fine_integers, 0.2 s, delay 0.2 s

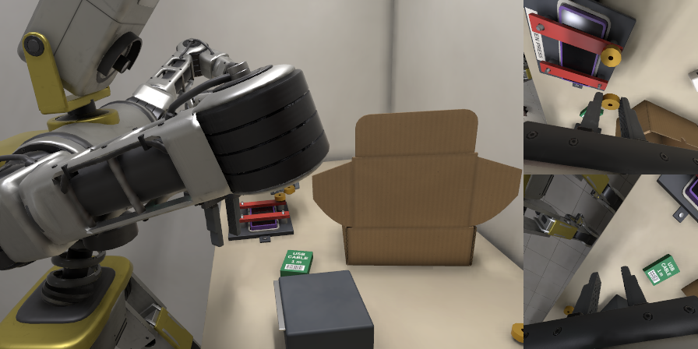R 240 -20 112, 0 0 -100, 62 79 0, 32. L 360 221 90, 7 -43 -90, 99 17 0, 25. Base. Camera 333 -579 423, -4 94 -35, 100 1 -9
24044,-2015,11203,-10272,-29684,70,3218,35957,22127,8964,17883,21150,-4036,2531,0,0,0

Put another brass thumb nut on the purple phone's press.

24051,-2007,11207,-10272,-29685,64,3218,34215,19612,7140,19184,20143,-4402,1743,-3,-6,0
